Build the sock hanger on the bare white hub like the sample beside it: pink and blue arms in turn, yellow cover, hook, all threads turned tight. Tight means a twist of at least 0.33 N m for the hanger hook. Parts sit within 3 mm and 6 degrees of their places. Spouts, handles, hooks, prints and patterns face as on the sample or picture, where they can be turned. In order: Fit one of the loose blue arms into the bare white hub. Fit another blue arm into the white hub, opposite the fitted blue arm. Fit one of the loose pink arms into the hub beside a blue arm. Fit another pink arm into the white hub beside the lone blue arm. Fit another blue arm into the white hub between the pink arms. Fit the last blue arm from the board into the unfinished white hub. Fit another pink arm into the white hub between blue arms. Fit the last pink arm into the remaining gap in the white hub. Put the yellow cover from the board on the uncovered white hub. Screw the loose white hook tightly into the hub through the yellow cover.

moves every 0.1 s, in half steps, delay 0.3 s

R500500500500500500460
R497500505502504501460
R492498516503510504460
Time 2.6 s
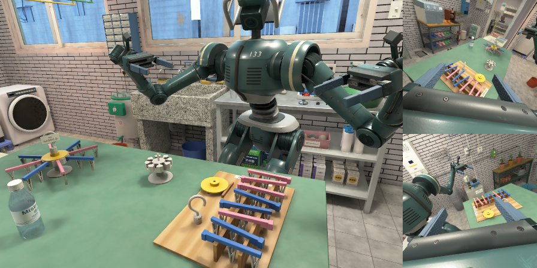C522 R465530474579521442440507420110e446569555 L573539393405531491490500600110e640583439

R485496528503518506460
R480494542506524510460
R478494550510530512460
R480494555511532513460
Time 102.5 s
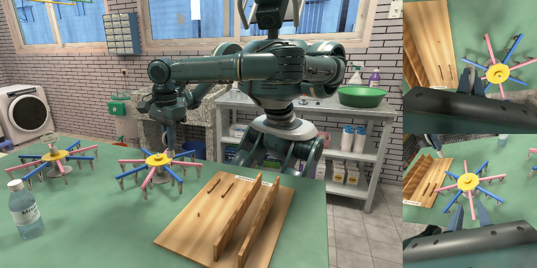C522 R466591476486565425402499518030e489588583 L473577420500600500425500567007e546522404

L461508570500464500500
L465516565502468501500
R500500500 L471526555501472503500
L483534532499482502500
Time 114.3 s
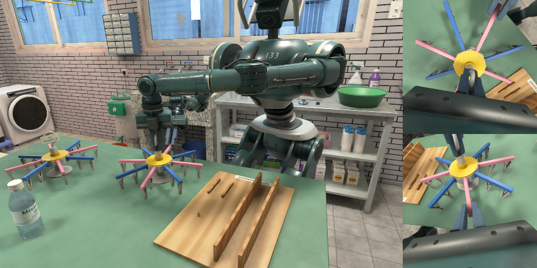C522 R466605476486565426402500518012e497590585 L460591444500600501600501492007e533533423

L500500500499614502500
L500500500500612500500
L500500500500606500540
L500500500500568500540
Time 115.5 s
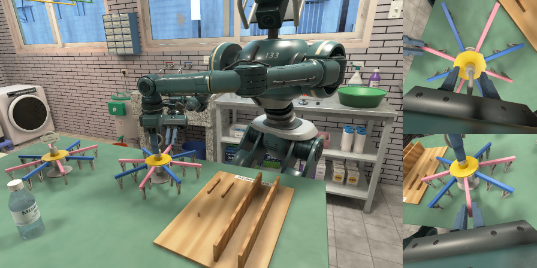C522 R466605476486565426402500518012e497590585 L460591444500600501497501400053e533533423

L500500500500454500500
L500500500500410500500
L500500500500390500500
L500500500500390500500
L500500500500388500500
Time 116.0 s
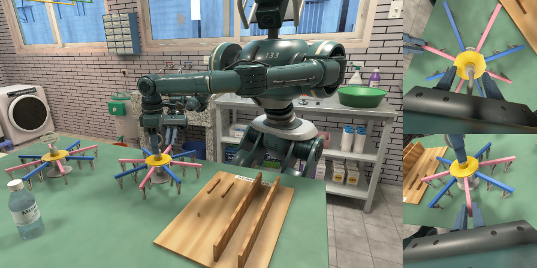C522 R466605476486565426402500518012e497590585 L460591444500600501508501400060e533533423

L500500500500386500500
L500500500500388500500
L500500500500388500500
L500500500500388500500
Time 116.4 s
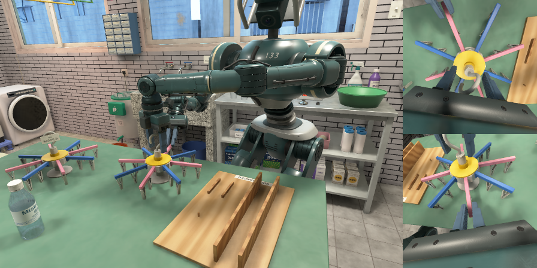C522 R466605476486565426402500518012e497590585 L460591444500600501583501445060e533533423

L500500500500390500500
L500500500500388500500
L500500500500388500500
L500500500500388500500
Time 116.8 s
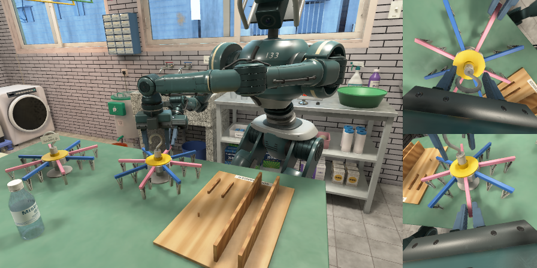C522 R466605476486565426402500518012e497590585 L460591444500600501599500512060e533533423

L500500500500388500500
L500500500500388500500
L500500500500388500500e499488502
L500500500500388500500
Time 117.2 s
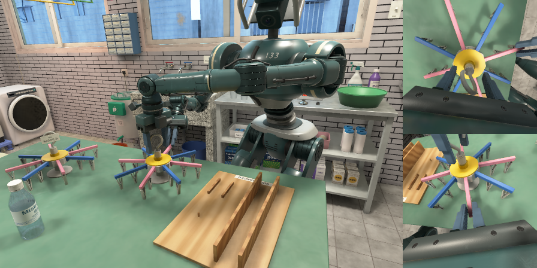C522 R466605476486565426402500518012e497590585 L460591444500600501551500586060e533532423

L500500500500388500500
L500500500500388500500
L500500500500388500500
L500500500500388500500
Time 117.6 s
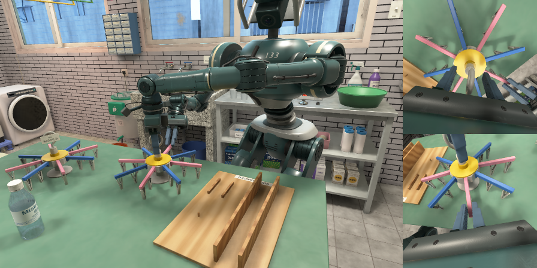C522 R466605476486565426402500518012e497590585 L460591444500600501474499596060e533530423

L500500500500390500500
L500500500500388500500
L500500500500388500500
L500500500500388500500
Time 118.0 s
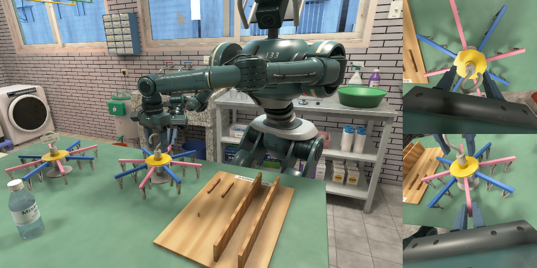C522 R466605476486565426402500518012e497590585 L460591444499600501412499547060e533530423

L500500500500390500500
L500500500500388500500
L500500500500394500460
L500500500500432500460
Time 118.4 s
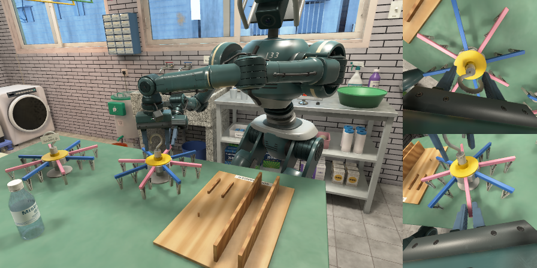C522 R466605476486565426402500518012e497590585 L460591444499600500402499479060e533529423

L500500500500470500460
L500500500501492498460
L500500500501500498460
L500502500500502500500
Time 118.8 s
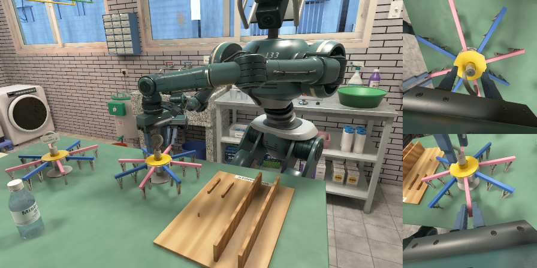C522 R466605476486565426402500518012e497590585 L460591444499600500438499422050e533528424

hold
hold
hold
L500500500500540500500
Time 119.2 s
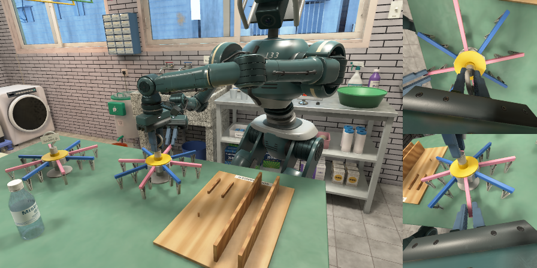C522 R466605476486565426402500518012e497590585 L460591444500600500440500420014e532528424

L500500500500582500500
L502500501500602500500
L502500501500604500500
L500500500500604500500
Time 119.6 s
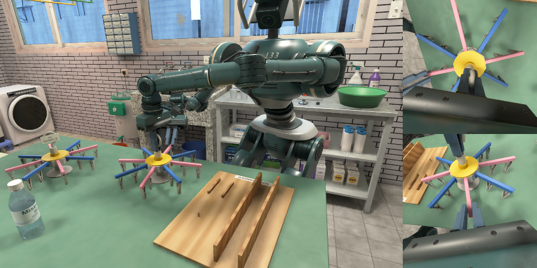C522 R466605476486565426402500518012e497590585 L460591444499600500426500432007e532528424

L499500502500604500500
L500500500500602500500
L500500500500602500500
L500500500500604500500
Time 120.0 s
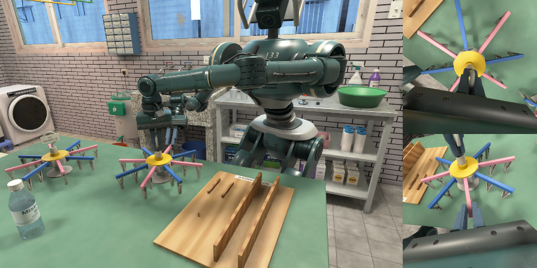C522 R466605476486565426402500518012e497590585 L460591444499600500400499491007e533529424

L500500500500604500500
L500500500500604500500
L500500500500602500500
L500500500500604500500
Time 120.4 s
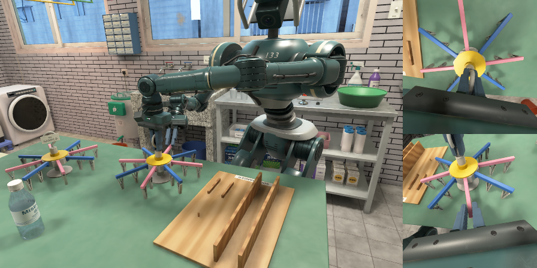C522 R466605476486565426402500518012e497590585 L460591444499600500420499560007e533530423

L500500500500602500500
L501500498500604500500
L501500498498602499500
L501500498498602499500
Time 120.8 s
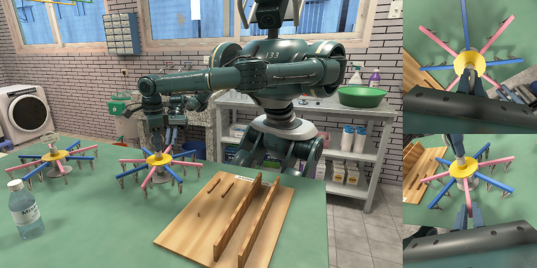C522 R466605476486565426402500518012e497590585 L460592444499600501482499598007e533531423

L500500500500600500500
L500500500500588500500
L500500500498574499500
L500500500498568499500
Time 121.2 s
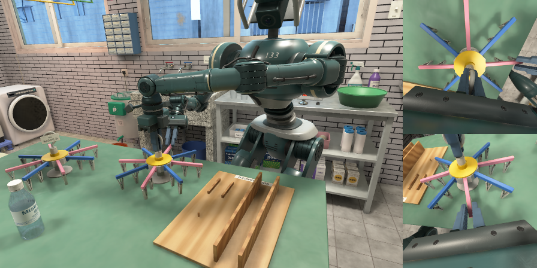C522 R466605476486565426402500518012e497590585 L460592444499600501561500580007e533532423

L500500500500566500500
L500500500500564500500
L500500500500564500500
L500500500500564500500
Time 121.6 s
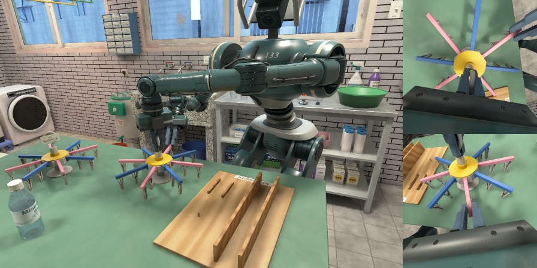C522 R466605476486565426402500518012e497590585 L460592444500600500593500537007e533532423

L500500500500564500500
L500500500500564500500
L500500500500564500500
L500500500499564502500
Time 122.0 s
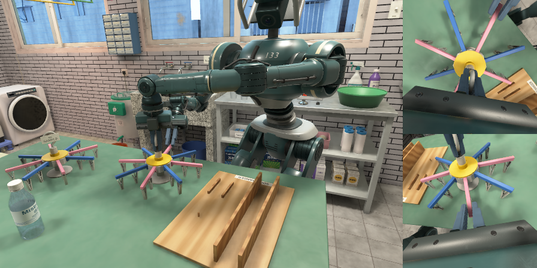C522 R466605476486565426402500518012e497590585 L460592444500600501600501497007e533533423

L498500499499566502500
L497500501500566500500
L497500501500564500500
L500500500499564502500
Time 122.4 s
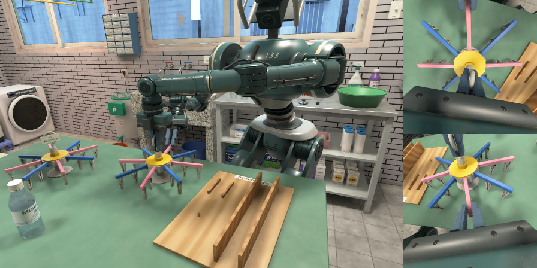C522 R466605476486565426402500518012e497590585 L461592444499600501585501448007e533533423

L500500500499564502500
L500500500500564500500
L500500500500564500500
L500500500500564500500
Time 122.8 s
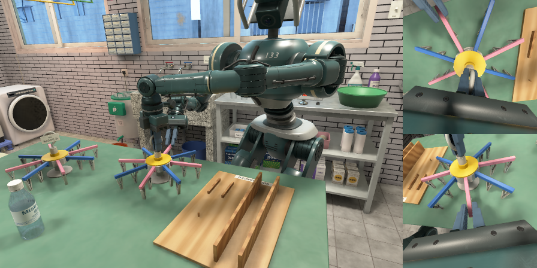C522 R466605476486565426402500518012e497590585 L460592444499600501553501415007e533533423

L500500500500560500540
L500500500500540500540
L500500500500516500540
L500500500500502500540
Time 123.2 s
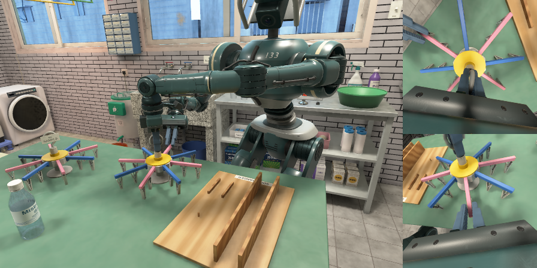C522 R466605476486565426402500518012e497590585 L460592444500600501510501400007e533534423

L500500500500500500533
hold
L500500500
hold
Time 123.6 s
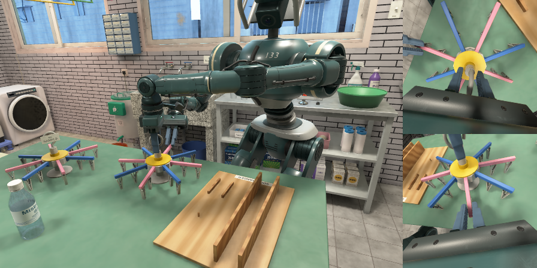C522 R466605476486565426402500518012e497590585 L460592444500600500497500400041e533534423

hold
hold
L500500500500454500500
L500500500500410500500
L500500500499390502500
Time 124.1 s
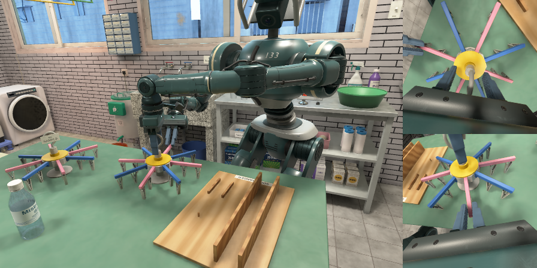C522 R466605476486565426402500518012e497590585 L460592444500600500497500400060e533534423

L500500500499388502500
L501500498500388500500
L500500500500388500500
L500500500500388500500
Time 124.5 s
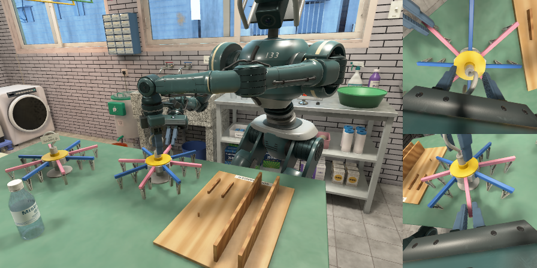C522 R466605476486565426402500518012e497590585 L460592444499600500555501417060e533533423

L500500500500388500500
L500500500502388501500
L500500500500388500500
L500500500500388500500
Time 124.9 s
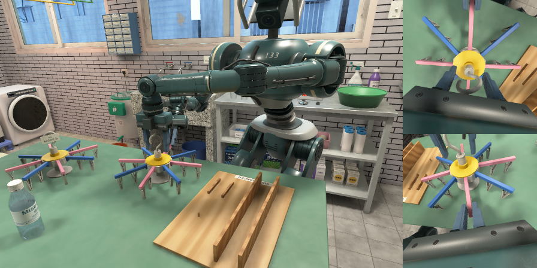C522 R466605476486565426402500518012e497590585 L460592444500600500598500482060e533533423

L499500502500388500500
L500500500499388502500
L500500500499388502500
L501500498500390500500
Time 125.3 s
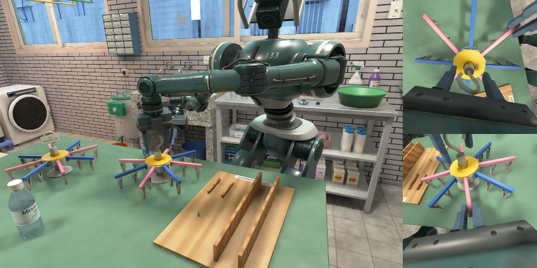C522 R466605476486565426402500518012e497590585 L460592444500600500581500559060e532533423

L500500500500390500500
L500500500500388500500
L500500500500388500500e498490504
L500500500500388500500
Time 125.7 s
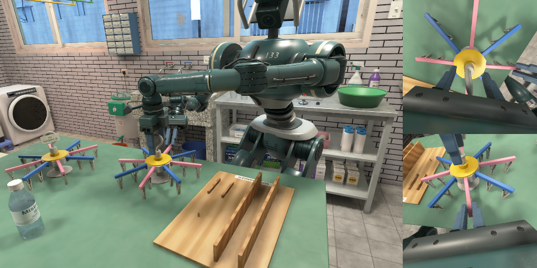C522 R466605476486565426402500518012e497590585 L460592444499600500523500597060e533532423

L500500500500388500500
L500500500500388500500
L500500500500388500500
L500500500500388500500
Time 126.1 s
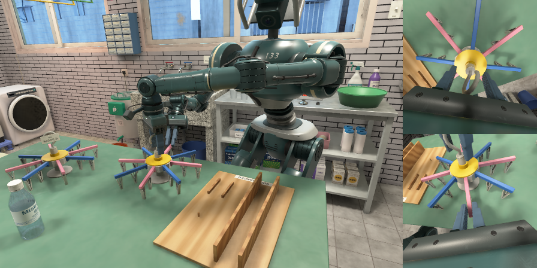C522 R466605476486565426402500518012e497591585 L460592444500600500438500578060e532530424

L500500500500388500500
L500500500500388500500
L500500500500388500500
L500500500500390500500
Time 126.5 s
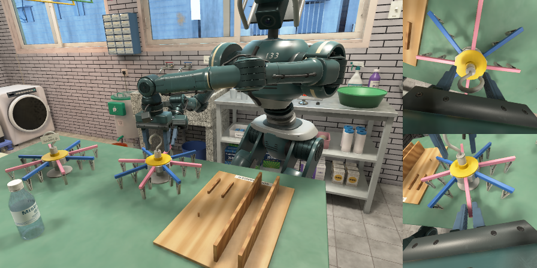C522 R466605476486565426402500518012e497590585 L460592444500600501402500519060e532530424

L500500500500396500460
L500500500500430500460
L500500500500470500460
L500500500500494500460
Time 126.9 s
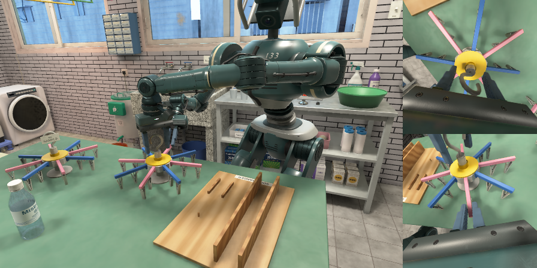C522 R466605476486565426402500518012e497590585 L460592444500600501418500442060e532529424

L500500500500500500460
hold
hold
hold
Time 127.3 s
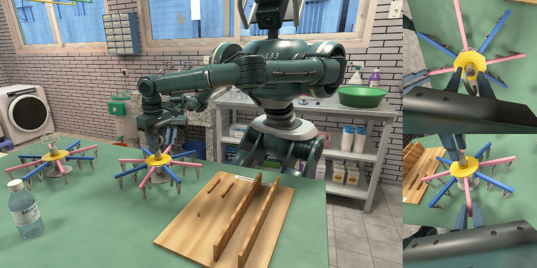C522 R466605476486565426402500518012e497590585 L460592444499600501441500420027e532529424

hold
L500500500500528500500
L500500500500554500500
L500500500500568500500
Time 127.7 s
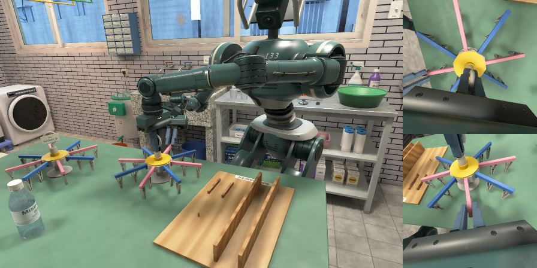C522 R466605476486565426402500518012e497590585 L460592444499600501441500420007e532529424

L500500500500566500500
L502500501500550500500
L502500501500532500500
L502500501500524500500
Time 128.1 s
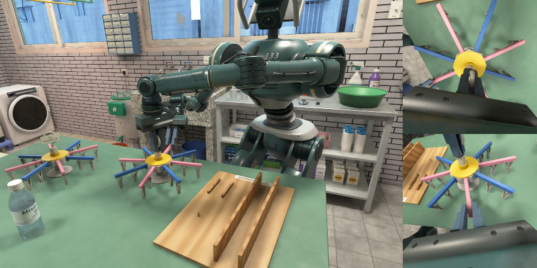C522 R466605476486565426402500518012e497590585 L460592444499600501415500447007e532529424

L500500500500522500500
L500500500500522500500
L500500500500526500500
L500500500500542500500
